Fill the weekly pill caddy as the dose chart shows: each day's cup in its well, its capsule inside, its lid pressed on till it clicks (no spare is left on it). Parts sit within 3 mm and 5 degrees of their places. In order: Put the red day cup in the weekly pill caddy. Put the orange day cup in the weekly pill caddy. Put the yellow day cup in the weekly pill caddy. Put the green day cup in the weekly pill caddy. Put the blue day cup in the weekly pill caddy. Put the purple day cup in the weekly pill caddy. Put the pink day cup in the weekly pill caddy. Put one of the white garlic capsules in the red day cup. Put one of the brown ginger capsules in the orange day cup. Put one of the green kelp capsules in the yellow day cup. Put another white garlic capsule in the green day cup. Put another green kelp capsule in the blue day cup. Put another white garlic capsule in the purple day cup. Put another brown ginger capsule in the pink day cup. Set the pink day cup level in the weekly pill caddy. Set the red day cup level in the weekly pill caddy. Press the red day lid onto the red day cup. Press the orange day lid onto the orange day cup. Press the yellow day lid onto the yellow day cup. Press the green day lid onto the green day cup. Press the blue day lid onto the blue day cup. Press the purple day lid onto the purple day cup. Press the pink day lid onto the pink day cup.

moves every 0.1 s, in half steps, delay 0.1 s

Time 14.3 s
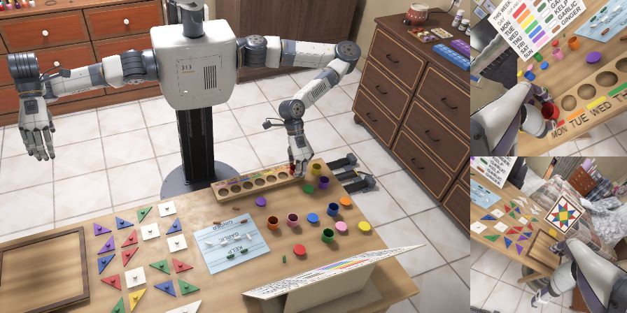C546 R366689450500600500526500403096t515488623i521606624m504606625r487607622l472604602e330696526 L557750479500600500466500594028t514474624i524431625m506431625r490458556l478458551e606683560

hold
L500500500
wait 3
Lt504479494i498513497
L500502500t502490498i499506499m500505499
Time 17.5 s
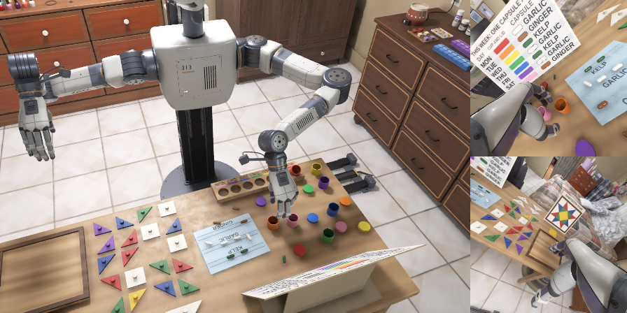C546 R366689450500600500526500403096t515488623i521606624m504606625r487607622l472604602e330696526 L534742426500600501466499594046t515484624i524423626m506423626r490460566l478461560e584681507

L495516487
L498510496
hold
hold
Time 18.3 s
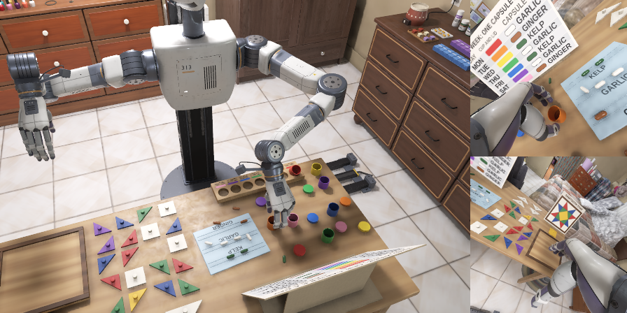C546 R366689450500600500526500403096t515488623i521606624m504606625r487607622l472604602e330696526 L533748423500600500466500594046t515484624i524423626m506423626r490460566l478461560e582685506

L500522500
hold
hold
hold
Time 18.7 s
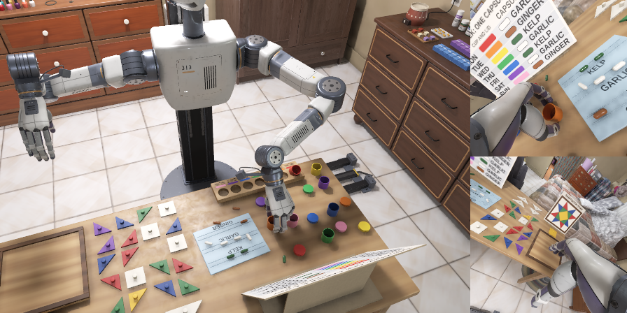C546 R366689450500600500526500403096t515488623i521606624m504606625r487607622l472604602e330696526 L533752423500600500466500594046t515484624i524423626m506423626r490460566l478461560e582686505

Lt500493500i500506500m500506500
Lt500489500
Lt500495500i500506500m500506500
Lt500496500i500506500m500506500
Lt500497499i499503499m500502499
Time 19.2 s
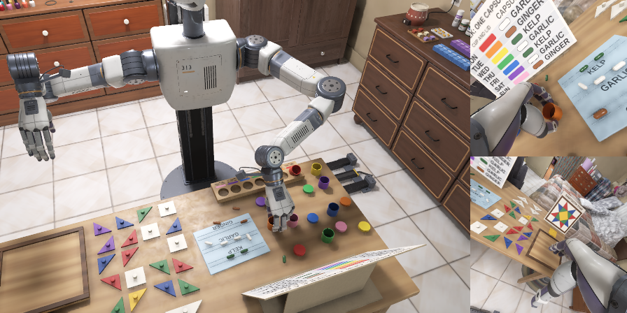C546 R366689450500600500526500403096t515488623i521606624m504606625r487607622l472604602e330696526 L533752423500600500466500594032t515476624i524429626m506430626r490460566l478461560e582686505

Lt501488497i499505498m500504498r500500497l501500498
Lt502481495i499507498m500506497
Li499508498r500500497l501500497
L500496500i499510498m500508498r500500497
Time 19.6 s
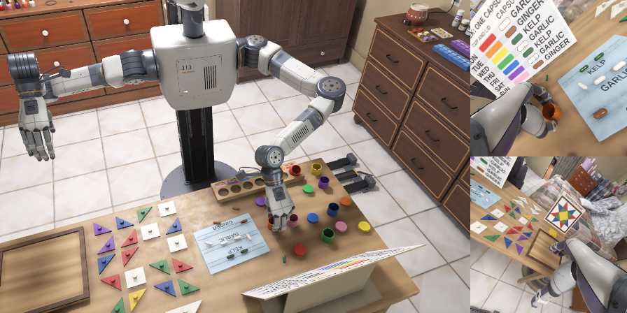C546 R366689450500600500526500403096t515488623i521606624m504606625r487607622l472604602e330696526 L533752423500600500466500594029t515474624i524430625m506431625r490460564l479461558e582686505

L500478500t501483496l501500497
L500456504m499509497r500500497
L507434526t502482495i498510498r500500497l500500498
L514430553t502481495l500500498
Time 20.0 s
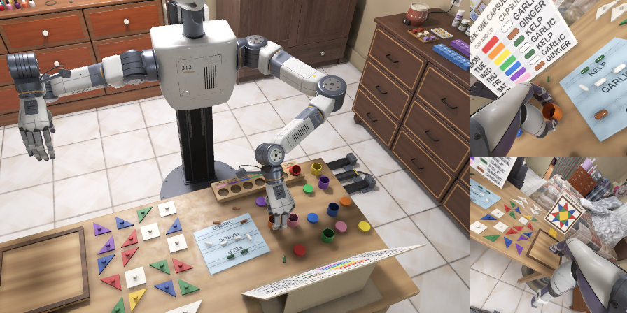C546 R366689450500600500526500403096t515488623i521606624m504606625r487607622l472604602e330696526 L533747424500600500466500594028t515474624i524430625m506431625r491460560l480461555e584683507

L524448585t502481494i498511497r499499497l500500498
L532474608t502478493i499512497m500510497l500499498
L535494619t502477493
L535500622t502478493r500499499l500499499
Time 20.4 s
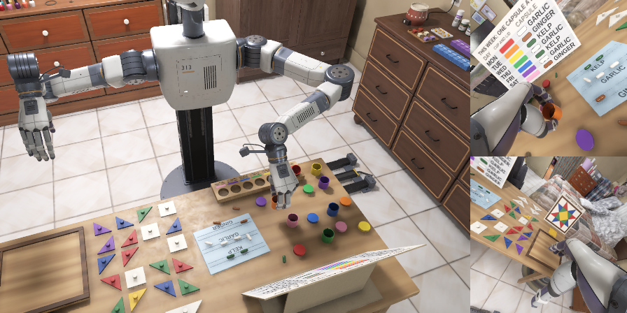C546 R366689450500600500526500403096t515488623i521606624m504606625r487607622l472604602e330696526 L538738440500600499466501594028t515474624i524430625m505432625r490459557l479460552e594679520

L534502620502502499500m500510496l500499499
L532504612
L528506601r500499499l500499499
L524510585
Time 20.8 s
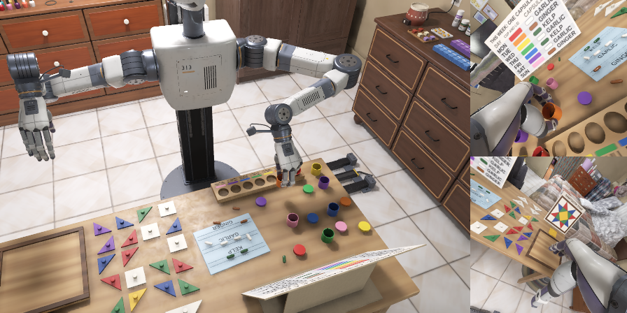C546 R366689450500600500526500403096t515488623i521606624m504606625r487607622l472604602e330696526 L543738462500600499466501594028t515474624i524430625m506432625r490458557l478459551e602680538

L518518565
L513526545
L507530526
L503526510
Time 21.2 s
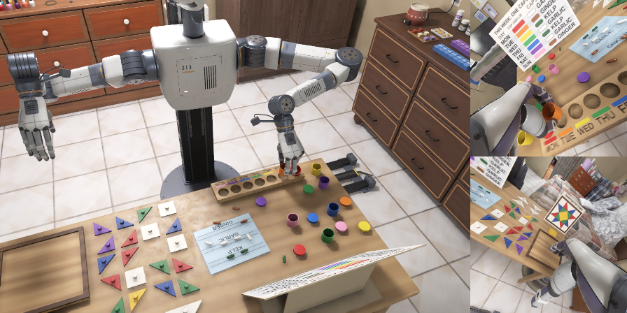C546 R366689450500600500526500403096t515488623i521606624m504606625r487607622l472604602e330696526 L546742474500600500467500594028t515474624i524430625m506432625r490458556l478458551e605682547

L501516502e498498496
hold
hold
hold
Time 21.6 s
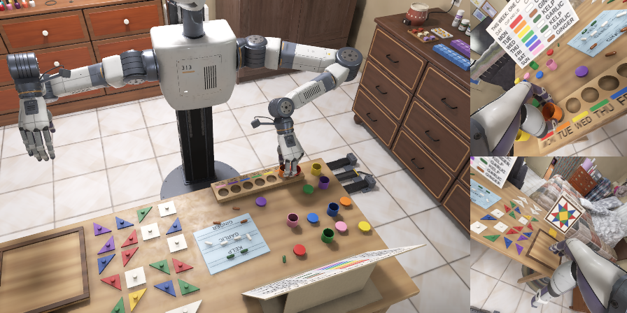C546 R366689450500600500526500403096t515488623i521606624m504606625r487607622l472604602e330696526 L547745475500600500466500594028t515474624i524430625m506432625r490458556l478458551e605682547

hold
L498502501
L496506502
L496510505
L497512504
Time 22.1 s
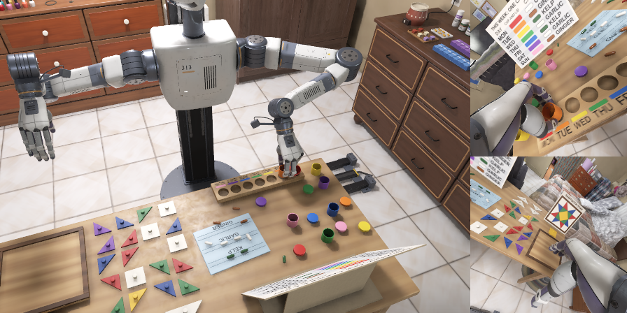C546 R366689450500600500526500403096t515488623i521606624m504606625r487607622l472604602e330696526 L546745475500600500467500594028t515474624i524430625m506432625r490458556l478458551e605682547

L498512501
L500512500
L502514499
L500514500
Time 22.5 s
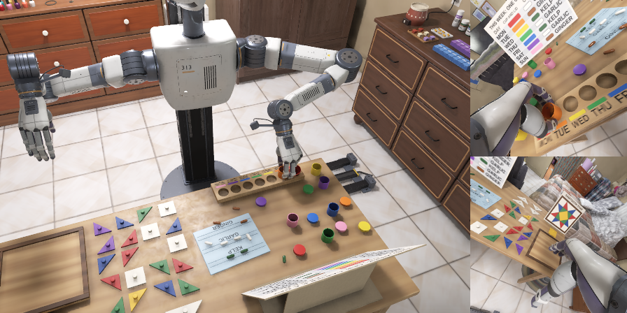C546 R366689450500600500526500403096t515488623i521606624m504606625r487607622l472604602e330696526 L546748475500600500467500594028t514474624i524430625m506431625r490458556l478458551e605683547

L500516500
L500512500
L500508500
hold
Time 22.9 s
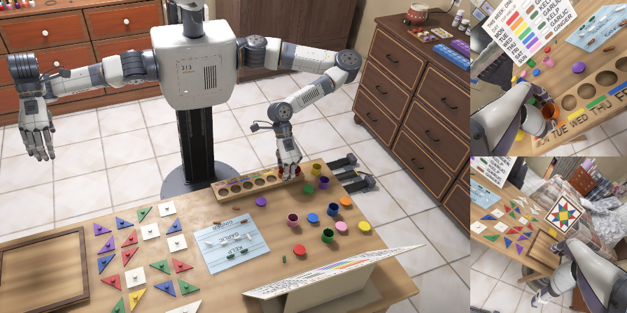C546 R366689450500600500526500403096t515488623i521606624m504606625r487607622l472604602e330696526 L546750475500600500467500594028t515474624i524430625m506431625r490458556l478458551e604684546

Li498513497r500499500
hold
hold
L500500500
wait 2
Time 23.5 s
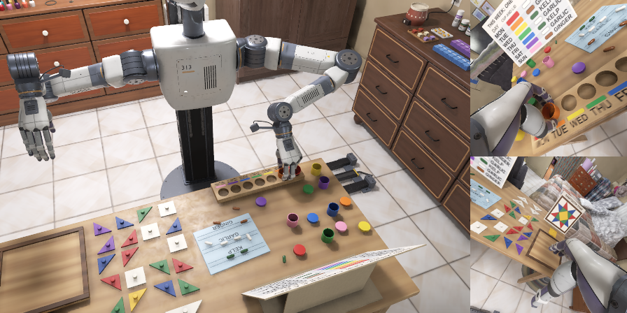C546 R366689450500600500526500403096t515488623i521606624m504606625r487607622l472604602e330696526 L546750475500600500467500594028t514474624i524431625m506432625r490457556l478458551e604684546

hold
L500502500t502486496i499508498m500506498
Lt500498500i500501500m500501500
L500504500t500502500i500498500m500498500
Lt500503500i500496500m500496500
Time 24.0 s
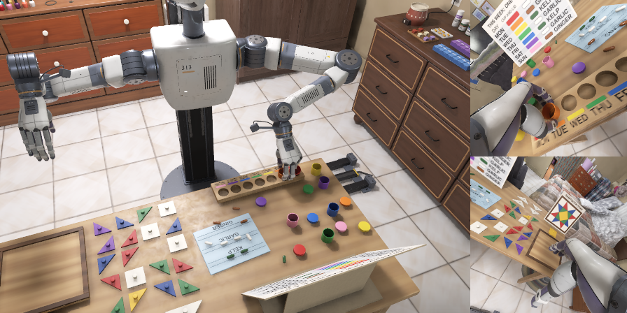C546 R366689450500600500526500403096t515488623i521606624m504606625r487607622l472604602e330696526 L546750475500600500467500594031t514476624i524430626m506430625r490457556l478458551e604684546

Lt500507500i500493500m500493500r500501501l500501501
Lt501509500i500492500m500493500r500500503l501503503
Lt501509500i499493500m500496500r500501504l500501504
Lt501507500i499495500r500503504l500501503
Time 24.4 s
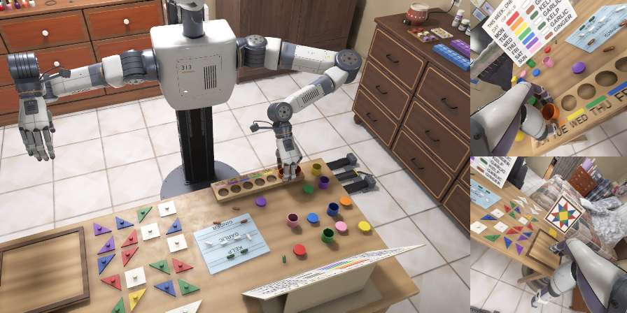C546 R366689450500600500526500403096t515488623i521606624m504606625r487607622l472604602e330696526 L546750475500600500467500594045t515482624i524422625m506423625r490458559l478460553e604684546

Li500501500r500502505l501500505
Lm501500501r499500504
L501494502500496500500t500497500i500501500m501501500r500500504l501500504
L506472503500490500500t500489499i500503499m500504499r500500501l500500501
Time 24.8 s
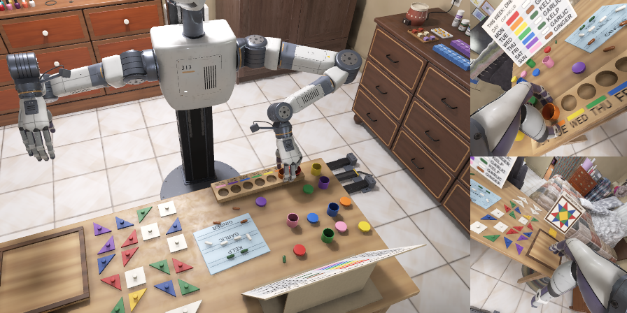C546 R366689450500600500526500403096t515488623i521606624m504606625r487607622l472604602e330696526 L546750475500600500466500594048t515485624i524422625m506423625r490459564l479461558e604684546

L518456504500482500500t501482498i499506499m500507498r500500497l500500497
L543454509498472501500t500502501i500500501m500498501r500500501l500500501
L565468516500462500500m500496501
L580484519500458500500i501497500r500500502l500500502
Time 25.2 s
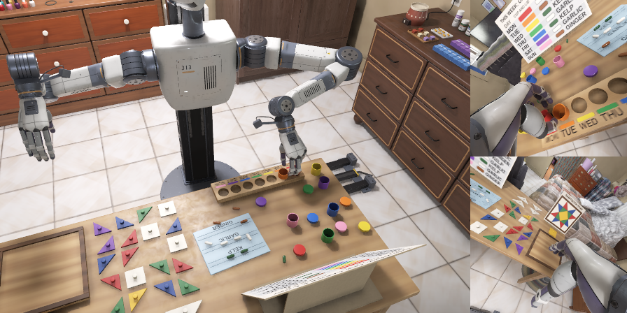C546 R366689450500600500526500403096t515488623i521606624m504606625r487607622l472604602e330696526 L553742477500600499451501587041t515480624i523424626m506424625r490460565l479461559e605682551

L583494520500456500500r500500501
L583500520500458500500t500501500
L581502521500458500500
L577506518500460500500
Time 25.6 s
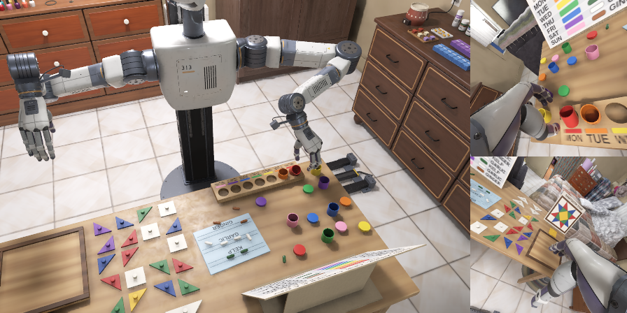C546 R366689450500600500526500403096t515488623i521606624m504606625r487607622l472604602e330696526 L568741481500600499429500570045t515483625i524423625m506423625r490460566l479461559e607681560

L567510517500466500500
L546518510502480499500
L524520508
L508514503
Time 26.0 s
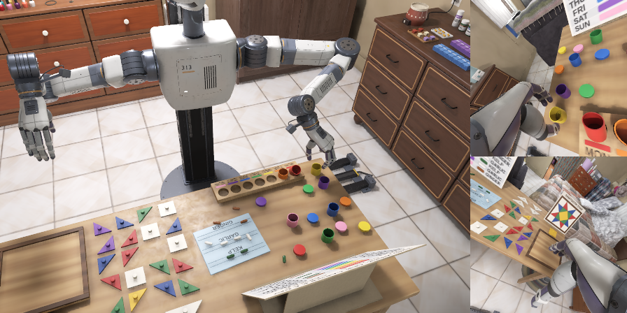C546 R366689450500600500526500403096t515488623i521606624m504606625r487607622l472604602e330696526 L578744483500600500419500558045t515483625i524423625m506423625r490460566l479461559e607682565

hold
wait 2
L501516497
L502532495
L503540496
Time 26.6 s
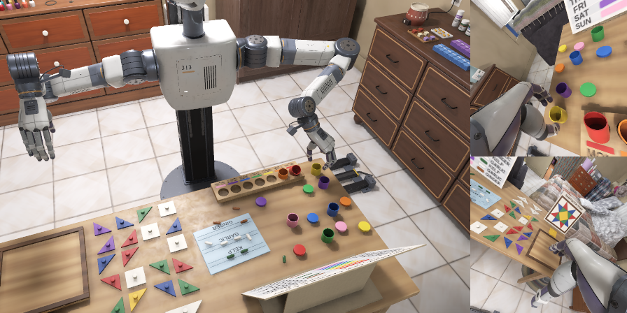C546 R366689450500600500526500403096t515488623i521606624m504606625r487607622l472604602e330696526 L579746483500600500419500558045t515483625i524423625m506423625r490460566l479461559e607683564

L501534497
L500522500
hold
hold
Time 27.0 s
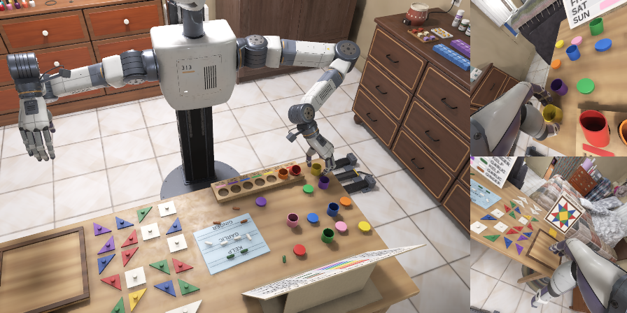C546 R366689450500600500526500403096t515488623i521606624m504606625r487607622l472604602e330696526 L579752483500600500419500558045t515483625i524423625m506423625r490460566l479461559e607684563

hold
Lt500494500i500511500m500510500
hold
Li499505500m500505500
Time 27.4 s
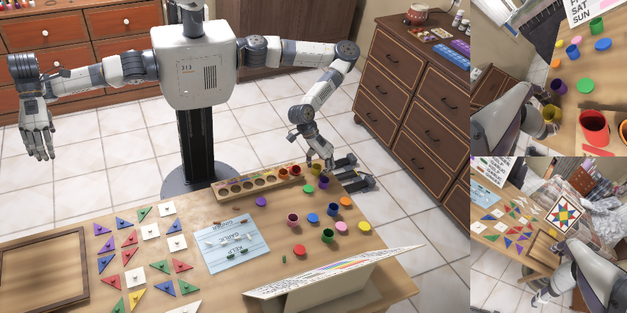C546 R366689450500600500526500403096t515488623i521606624m504606625r487607622l472604602e330696526 L579752483500600500419500558033t515479625i524431625m506431625r490460566l479461559e607684563

Lt500495500m500503500
Lt500492498i499504499m500503499r500500499
Lt501484496i499510498m500508497r500500497l500500497
Lt502477493i499513497m500512495l501500497
